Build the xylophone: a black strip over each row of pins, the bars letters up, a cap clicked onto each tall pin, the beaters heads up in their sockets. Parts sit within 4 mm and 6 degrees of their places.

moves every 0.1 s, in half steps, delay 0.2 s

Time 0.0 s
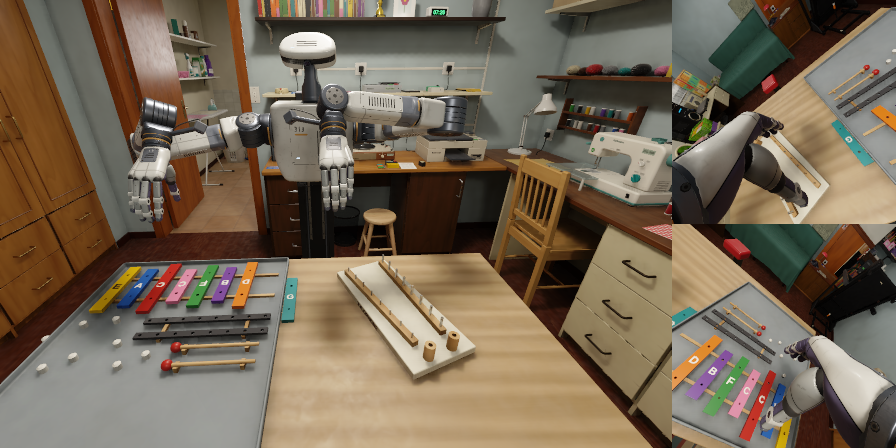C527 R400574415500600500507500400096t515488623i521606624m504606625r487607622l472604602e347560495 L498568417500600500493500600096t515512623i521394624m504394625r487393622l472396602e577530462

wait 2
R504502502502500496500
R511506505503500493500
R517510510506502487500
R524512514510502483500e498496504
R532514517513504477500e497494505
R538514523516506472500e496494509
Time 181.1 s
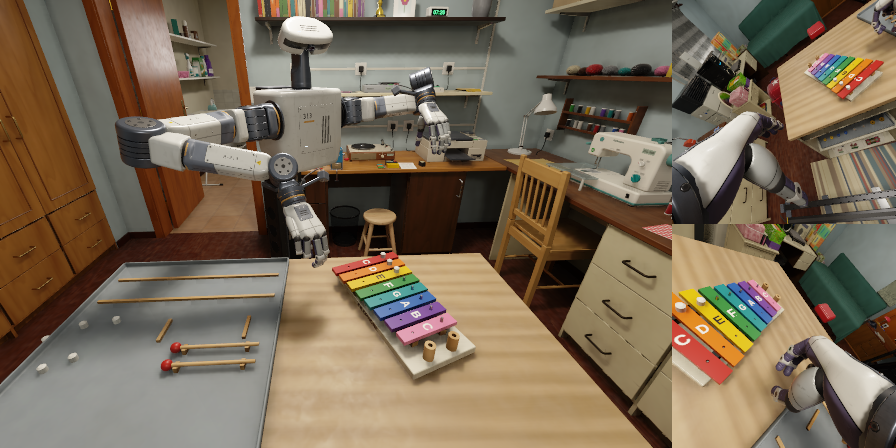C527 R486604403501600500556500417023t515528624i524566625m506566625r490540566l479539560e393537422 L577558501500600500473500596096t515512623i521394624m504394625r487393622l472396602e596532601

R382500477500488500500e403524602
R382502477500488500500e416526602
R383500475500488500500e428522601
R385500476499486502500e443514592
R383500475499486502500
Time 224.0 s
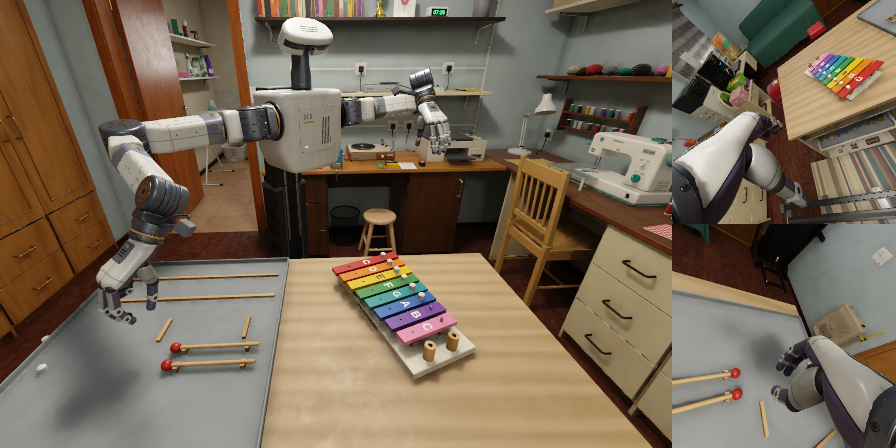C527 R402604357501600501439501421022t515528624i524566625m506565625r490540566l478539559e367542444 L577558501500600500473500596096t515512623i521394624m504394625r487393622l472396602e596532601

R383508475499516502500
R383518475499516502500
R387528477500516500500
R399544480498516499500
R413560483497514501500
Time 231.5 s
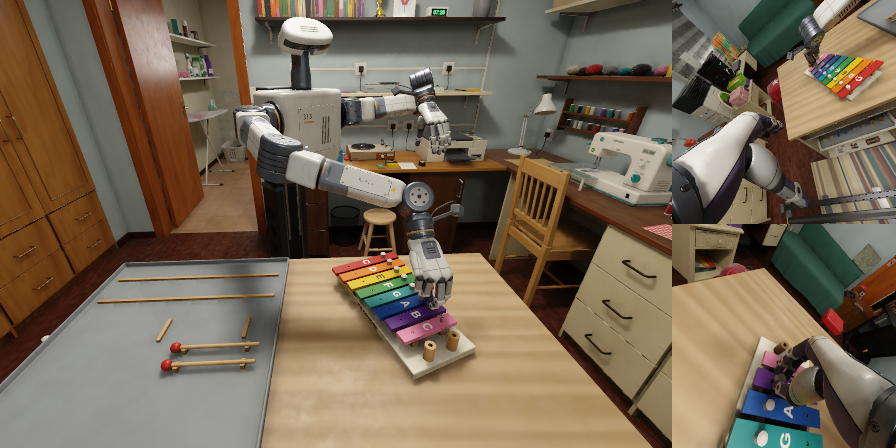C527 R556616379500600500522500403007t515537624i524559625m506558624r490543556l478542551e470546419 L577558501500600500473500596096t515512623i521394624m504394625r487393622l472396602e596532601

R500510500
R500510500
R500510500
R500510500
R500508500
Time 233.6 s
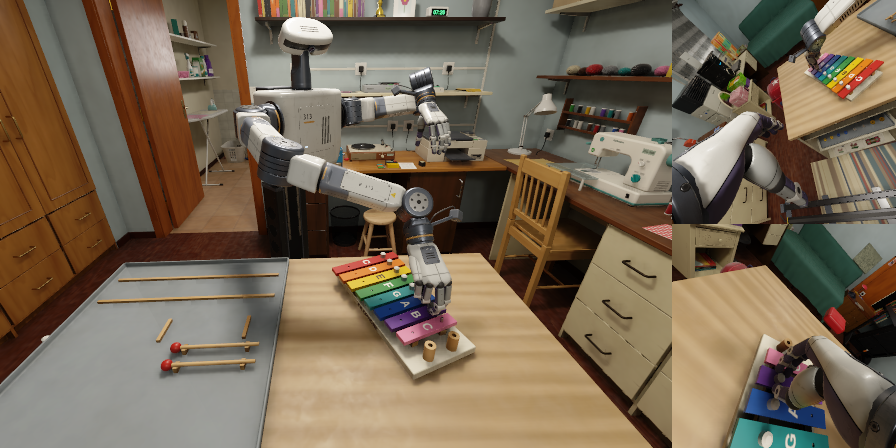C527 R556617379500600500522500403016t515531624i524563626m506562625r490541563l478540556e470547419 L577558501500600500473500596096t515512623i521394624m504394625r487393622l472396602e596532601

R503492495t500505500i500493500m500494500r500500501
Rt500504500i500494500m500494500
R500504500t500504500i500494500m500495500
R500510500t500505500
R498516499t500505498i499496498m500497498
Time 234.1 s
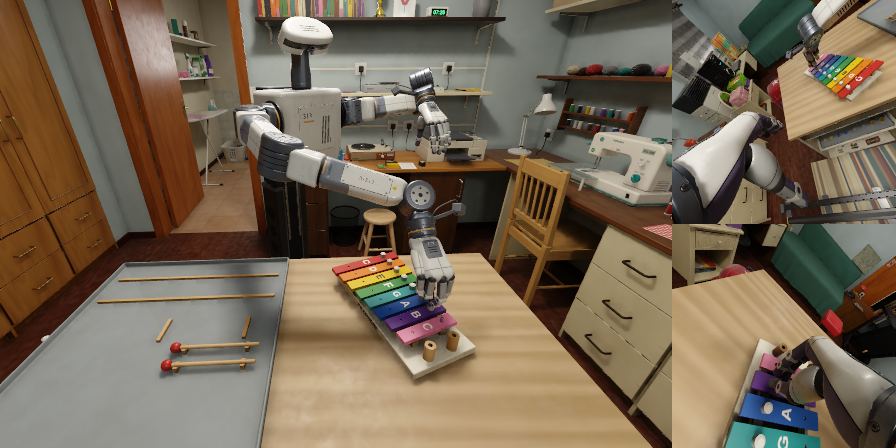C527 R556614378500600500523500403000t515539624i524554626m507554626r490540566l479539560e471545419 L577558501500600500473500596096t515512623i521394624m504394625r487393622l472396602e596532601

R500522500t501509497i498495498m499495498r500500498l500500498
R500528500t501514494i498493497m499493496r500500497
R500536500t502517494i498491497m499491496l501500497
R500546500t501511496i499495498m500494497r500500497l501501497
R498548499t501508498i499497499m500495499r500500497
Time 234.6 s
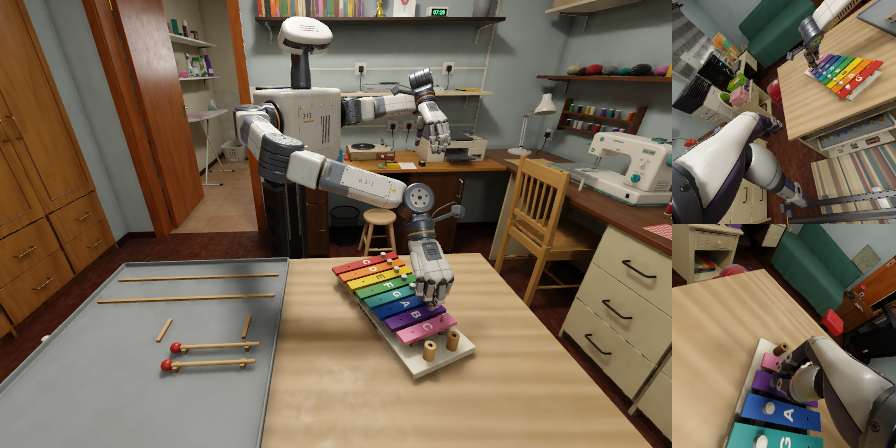C527 R556616378501600499522499403000t515541624i523549625m506551625r490540564l479539558e471547419 L577558502500600500473500596096t515512623i521394624m504394625r487393622l472396602e596532601

R500550500r500501498
hold
R500550500
hold
R500548500
R500532500r500500501l500500501
R498514499
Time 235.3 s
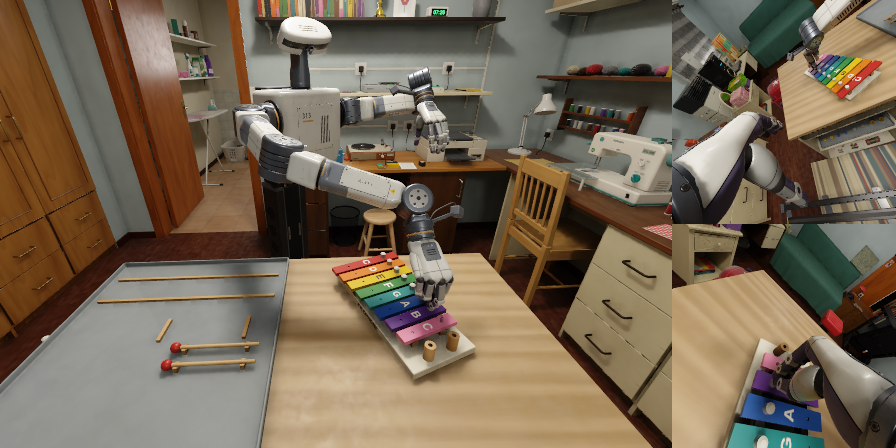C527 R556616378501600499522498403000t515541625i524549625m507550625r490541561l479540555e471547419 L577558503501600499473501596096t515512623i521394624m504394625r487393622l472396602e596532601

R491486500r500500502e485480490
R478456500t500508497m499496498l500500501e470464484
R445440498500502500500t500502499i500501500m500501499l500500501
R410444497501504498500t500493500i501509501m500510500r500500502l500500502
R385466494500506500500t500487500i501514501m500515500r500499503
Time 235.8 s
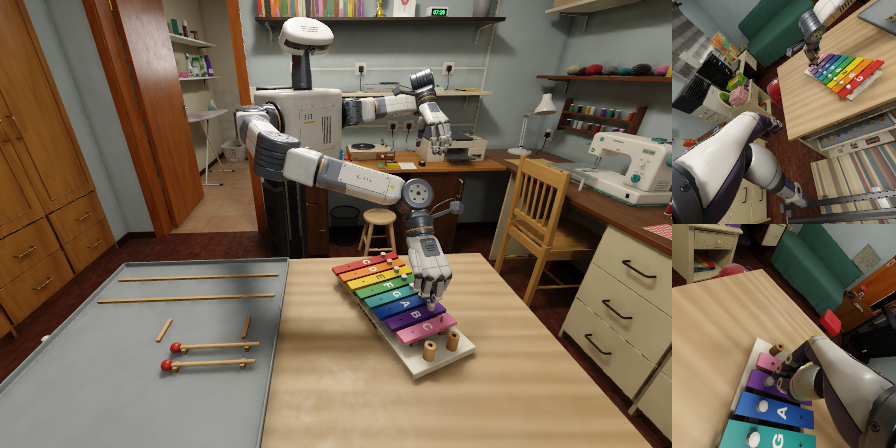C527 R552609378500600500522500402000t515542624i524550625m506550625r490541563l479540557e465542416 L578558501500600500473500596096t515512623i521394624m504394625r487393622l472396602e596532601

R380480491500506500500t500487500i500514500m500513500r500500502l500500502
R378492491502506501500i499509499r500500502e384484482 Le500502500
R377496492502506501500l500499501e384486491
R376498494500506500500e383490499
R376498496500506500500
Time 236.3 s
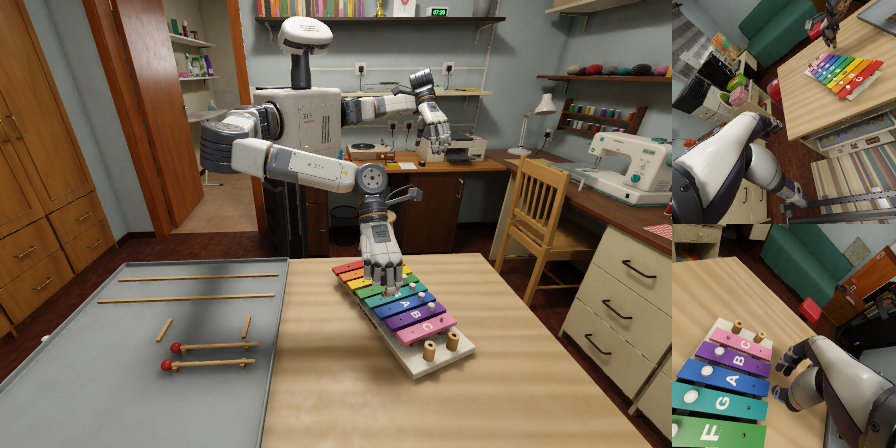C527 R523604376500600500517500401022t515529624i524565625m507565625r490541566l478540559e437537411 L577558501500600500473500596096t515512623i521394624m504394625r487393622l472396602e596532601

R376502494502506501500
R377502492502506501500
R380502491502506501500
R379500493500506500500
R376500494499506502500
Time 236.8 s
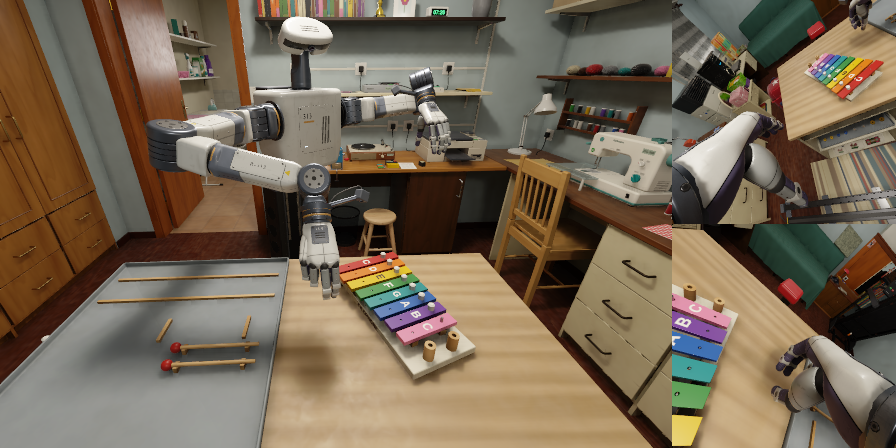C527 R495604375501600500513500401022t515528624i524565625m507565625r490541566l478539559e414537413 L577558501500600500473500596096t515512623i521394624m504394625r487393622l472396602e596532601

R376500494500506500500
R379502493502506501500
R377502492502506501500
R377500492500506500500
R376500494500506500500
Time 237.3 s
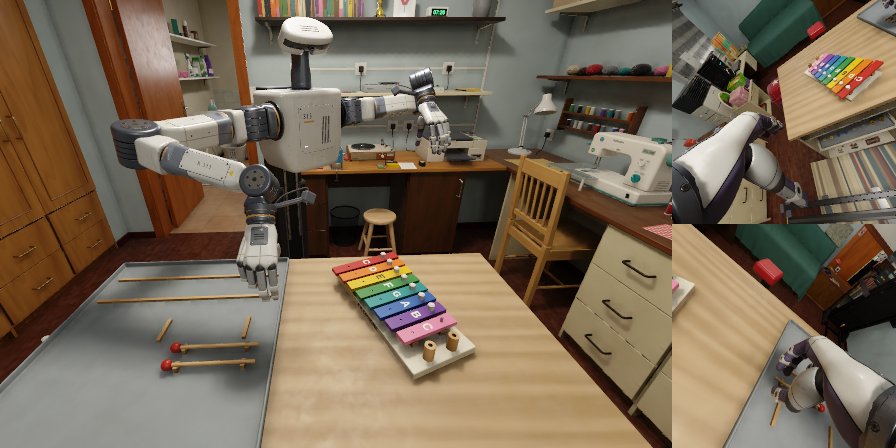C527 R463604373500600500507500400022t515528624i524565625m507565625r490541566l478539559e384539428 L577558501500600500473500596096t515512623i521394624m504394625r487393622l472396602e596532601

R376500494500506500500e426508576
R376500494500506500500e433514581
R377500492500506500500
R379500493500506500500
R377502492499506502500
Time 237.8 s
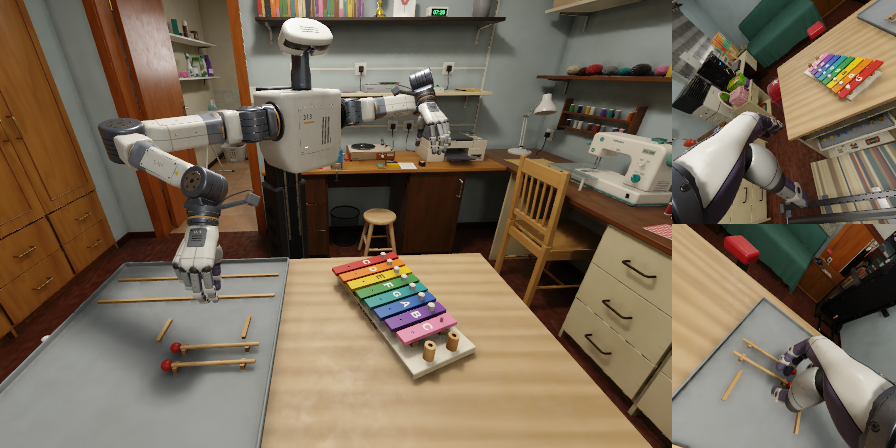C527 R435604372501600500502500400022t515528624i524565625m507565625r490541566l478539559e368541443 L577558501500600500473500596096t515512623i521394624m504394625r487393622l472396602e596532601

R377500492499506502500e464508567
R377500492500506500500e466506566
R376502494500506500500e473508560
R376500494500506500500
R379498493500506500500
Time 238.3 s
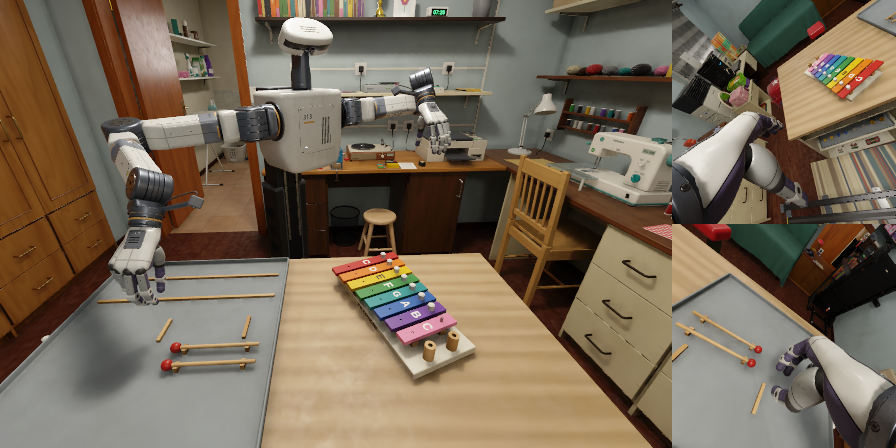C527 R405604371500600500498500400022t515528624i524565625m507565625r490541566l478539559e358542460 L577558501500600500473500596096t515512623i521394624m504394625r487393622l472396602e596532601

R376500494500508500500
R377500492e490502531
R377504492500506500500e493510523
R379510493500506500500
R379520493499508502500
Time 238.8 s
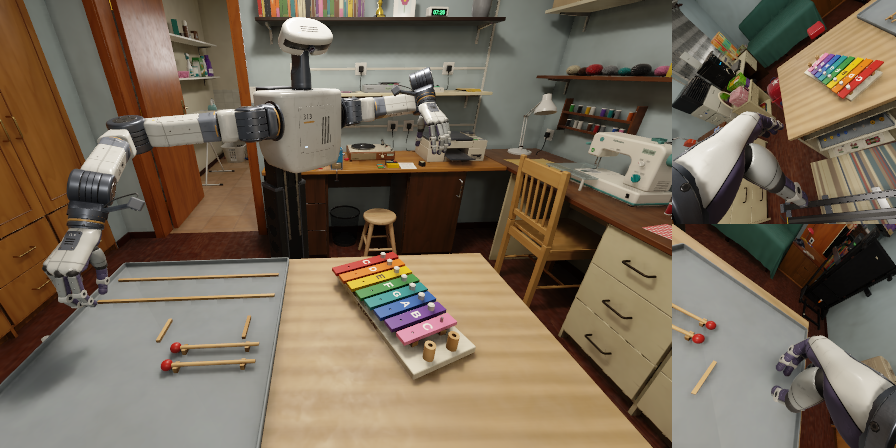C527 R372604369501600500492500400022t515528624i524565625m507565625r490541566l478539559e353543473 L577558501500600500473500596096t515512623i521394624m504394625r487393622l472396602e596532601

R383532495499506502500
R397548493499504502500
R411564495500504500500
R440572496
R463572498e510536483
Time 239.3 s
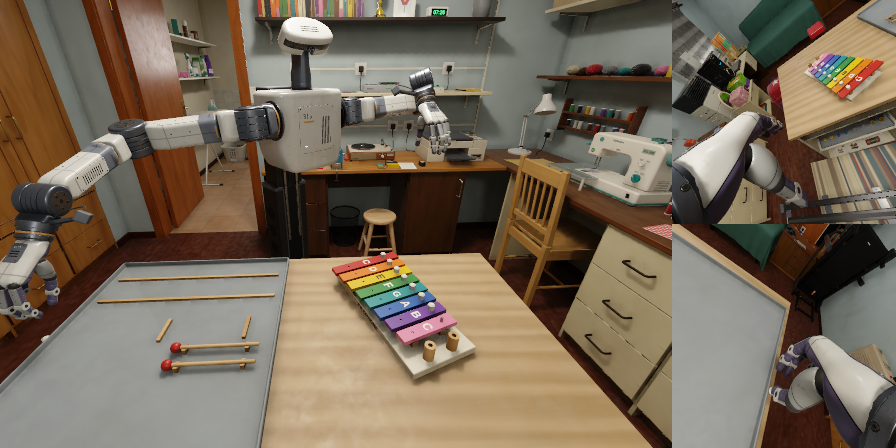C527 R347611368501600500488500401022t515528624i524565625m507565625r490541566l478539559e353545473 L577558501500600500473500596096t515512623i521394624m504394625r487393622l472396602e596532601

R486558498499502502500
R496542500
R500522500
hold
hold
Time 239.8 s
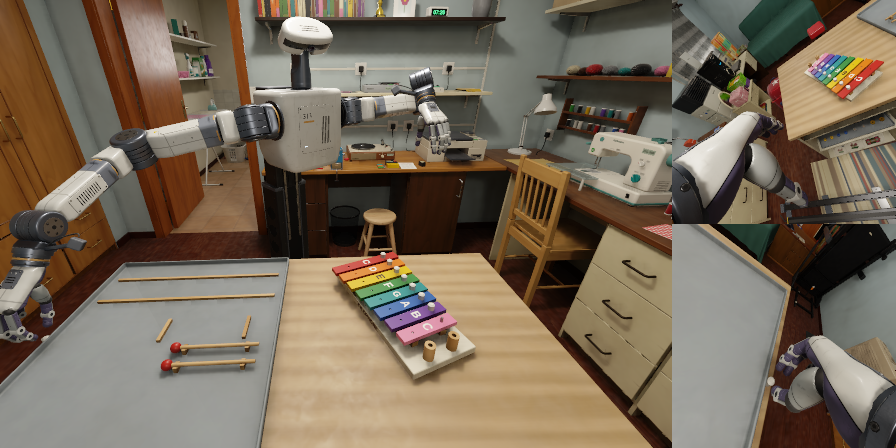C527 R341626367500600500486500401022t515528624i524565625m507565625r490541566l478539559e355552469 L577558501500600500473500596096t515512623i521394624m504394625r487393622l472396602e596532601

hold
R503504499
R503510499500498500500
R503516499
R500520500
R500520500
R500516500t500504500i500496500m500495500
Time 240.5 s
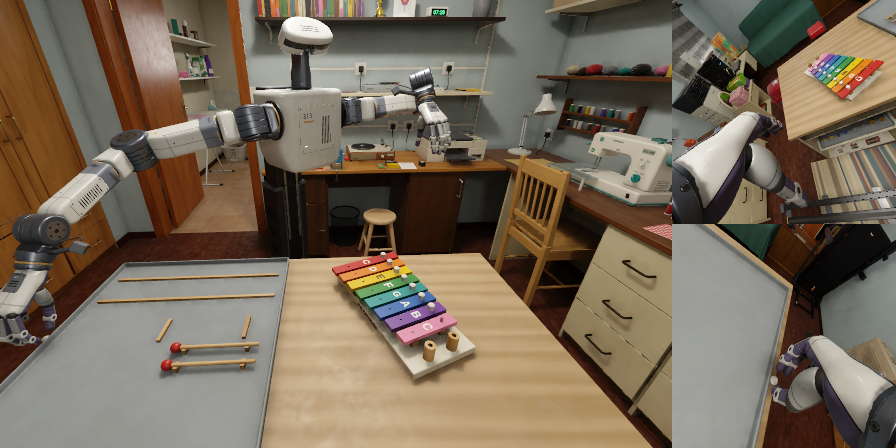C527 R341628367500600500487500401022t515528624i524565625m507565625r490541566l478539559e356553468 L577558501500600500473500596096t515512623i521394624m504394625r487393622l472396602e596532601

R500510500
R500508500t500504500i500496500m500495500
Rt500504500i500496500m500495500
Ri500496500m500495500
Rt500504500i500496500m500495500
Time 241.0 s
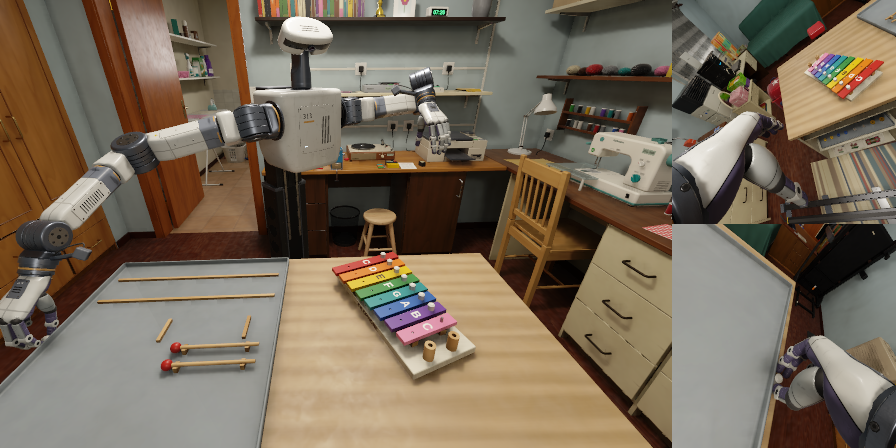C527 R341631367500600500487500401014t515532624i524562625m507561625r490541566l478539559e356554467 L577558501500600500473500596096t515512623i521394624m504394625r487393622l472396602e596532601

R500500500t500499500i500501500m500495500
Ri500501500m500495500
R500492500t500504499i499497499m500499499
R500476500t501509498i499495499m499499498r500500498l501500499
R502452501t501508498r500500497l501500497
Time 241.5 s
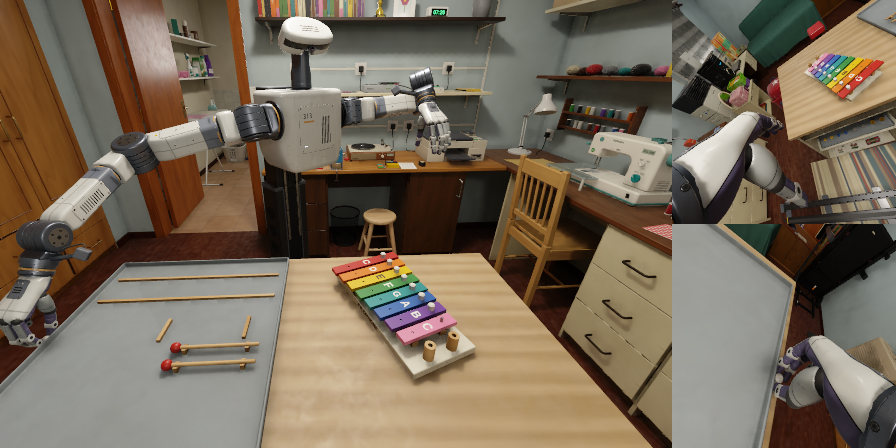C527 R341631367500600500487500401009t515532624i524560625m507553626r490541566l478539559e356554467 L577558501500600500473500596096t515512623i521394624m504394625r487393622l472396602e596532601

R508432502t501505499
R526420501t501503499r500500497l500500497
R553418501502496501500i499495498r499500497
R580428500502494501500t501504499l500501498e492472516
R602444500500492500500t501506498i499495498r500500497
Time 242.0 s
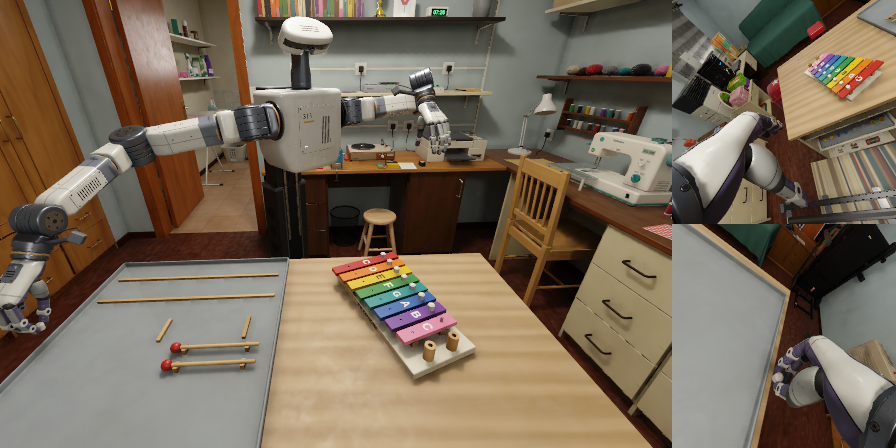C527 R344617367500600499487499401006t515535624i524560626m506552624r491540563l479539556e354547471 L577558501500600500473500596096t515512623i521394624m504394625r487393622l472396602e596532601

R613462501500494500500t502507498i499495499m500499500l501501498
R617478501501492498500t502508498i499494499m500498500r500501497l500501498
R621490502501492498500t502509498i499493498m500498499l500501498
R621498502501492498500i499492497m500498499r500501498l500501498e508498473
R623500501500492500500t502509497i498491497m500498499r500501498e511502468
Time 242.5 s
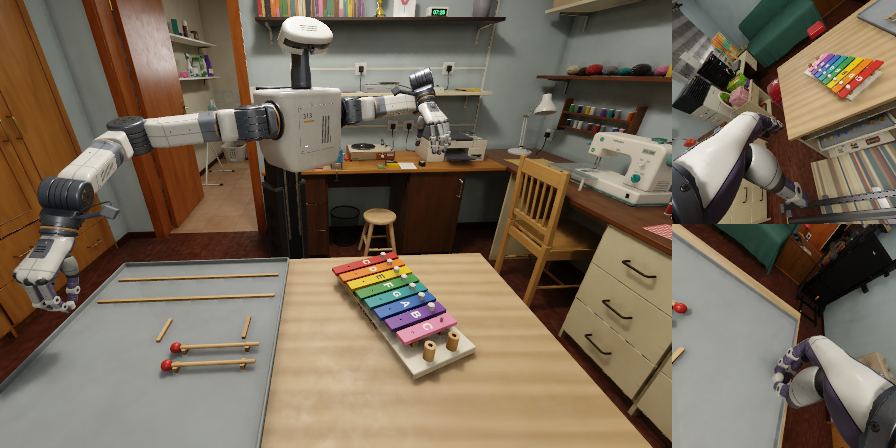C527 R370606367500600500493500400004t514536624i524560626m506551624r490541559l479541553e354542471 L577558501500600500473500596096t515512623i521394624m504394625r487393622l472396602e596532601

R623500501500492500500t503509497l500501499e515502460
R622500501500492500500e516498457
R621500502501492498500e521496450
R622500501501492498500e527500444
R622500501501492498500
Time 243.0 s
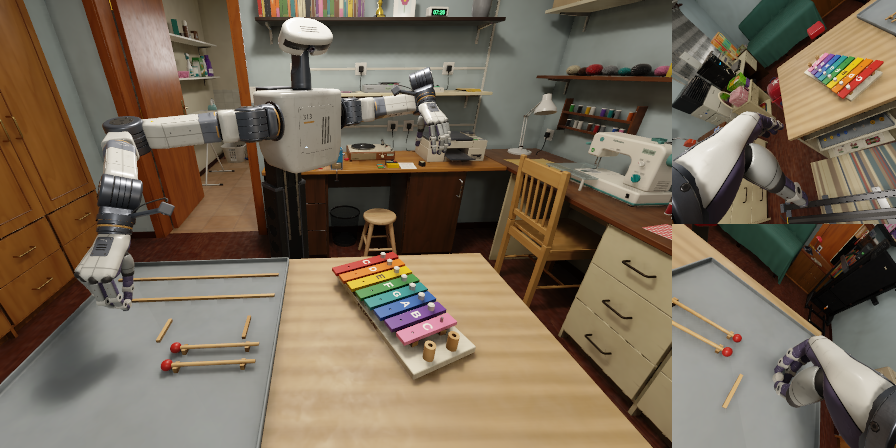C527 R397606368500600500499500400003t514537624i524560626m506550623r490542556l478542551e356542463 L577558501500600500473500596096t515512623i521394624m504394625r487393622l472396602e596532601

R621502502500492500500
R621500502500492500500i498490497r499501499
R623500501500492500500
R622500501500492500500
R623500501500490500500
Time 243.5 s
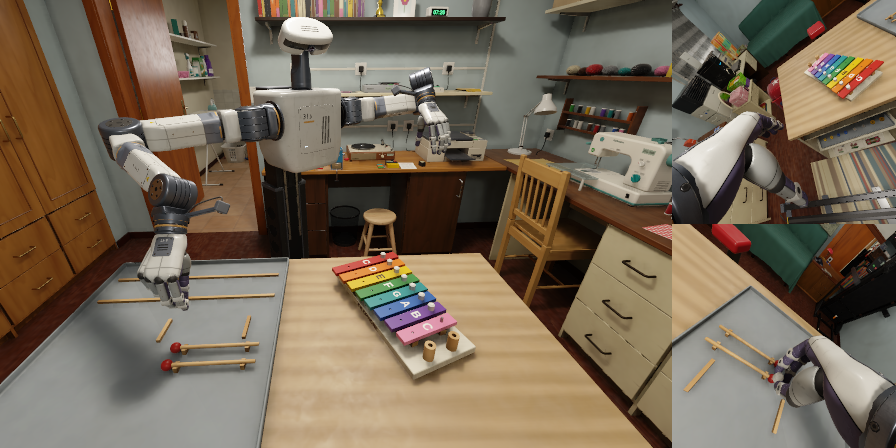C527 R426606368500600500506500400003t514537624i524560626m506550623r490542556l478542551e364541448 L577558501500600500473500596096t515512623i521394624m504394625r487393622l472396602e596532601

R622498501500490500500
R621500502500492500500
R621500502500492500500
R623500503500492500500
R622500501500492500500t504509497e594490443 Le500502500
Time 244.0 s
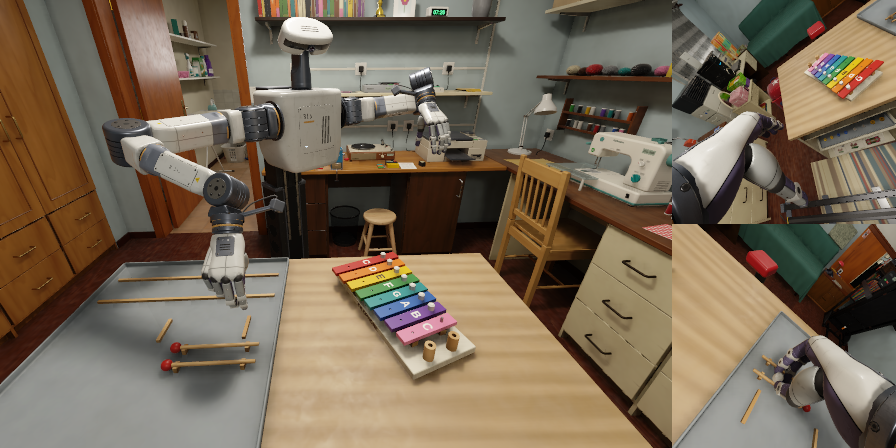C527 R459606368500600500513500401003t514537624i524559626m506549623r489543556l478542551e384539427 L577558501500600500473500596096t515512623i521394624m504394625r487393622l472396602e596532601

R621500502500492500500e600486448
R622498501500492500500e602490453
R621498502500492500500e600498462
R621500502500492500500e606498469
R621500502500492500500
